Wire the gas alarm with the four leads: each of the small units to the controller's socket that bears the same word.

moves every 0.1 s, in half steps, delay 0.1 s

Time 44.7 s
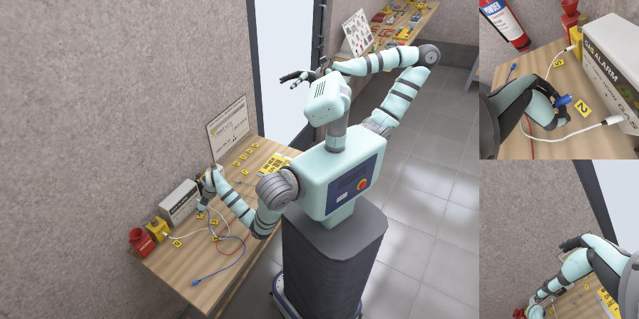C543 R534646515408523468471516594081t513490603i518589604m503590605e654630505 L429775471484589542547470583004t515474590i515452591m505462553e495761426

L483544512506522494500
L487536506503516497500
L491530505502510499500
L493520504
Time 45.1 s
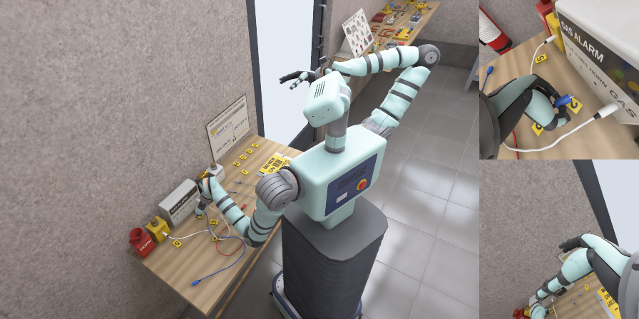C543 R534646514408523468471516594081t513490603i518589604m503590605e654630505 L426783474491589545555466576004t515474590i515452591m505462553e491760420

L496512501t501494497i501506497m500500499
Lt501496499i501504499
L499500498t501497499i501503499m500500501
Le494498494
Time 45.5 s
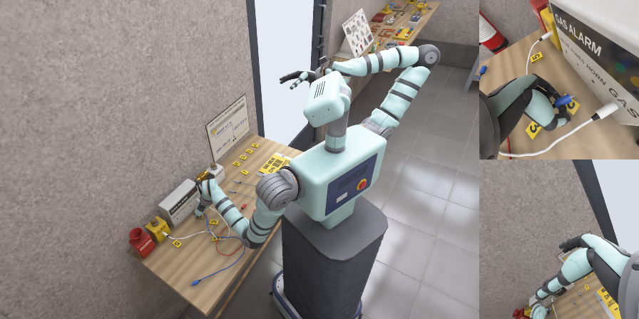C543 R534646514408523468471516594081t513490603i518589604m503590605e654630505 L425786474492588546556466576005t515474590i515451592m505462552e489760418

hold
Li500504498m500500501
hold
hold
